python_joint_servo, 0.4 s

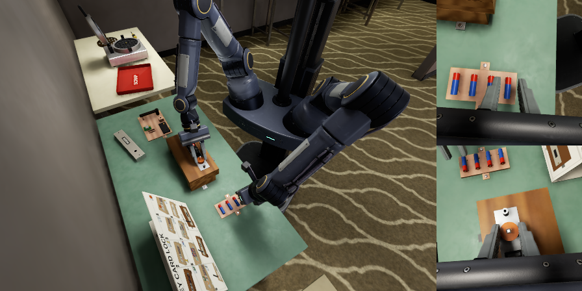R joints -15 37 -23 122 73 22 48, 436 -115 96, 26 45 -85, 86 -51 0, 27. L joints 5 51 4 99 7 43 61, 437 95 55, -20 -47 -86, -92 40 0, 25. Torso joints 436. Base. Camera 805 263 783, -51 -40 -76, -60 80 -1
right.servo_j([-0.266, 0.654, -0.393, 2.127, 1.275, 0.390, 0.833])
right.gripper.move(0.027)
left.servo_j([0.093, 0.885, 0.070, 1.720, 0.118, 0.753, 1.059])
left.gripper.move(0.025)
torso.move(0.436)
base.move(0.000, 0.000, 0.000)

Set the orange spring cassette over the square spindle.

right.servo_j([-0.246, 0.666, -0.375, 2.127, 1.303, 0.381, 0.798])
right.gripper.move(0.001)
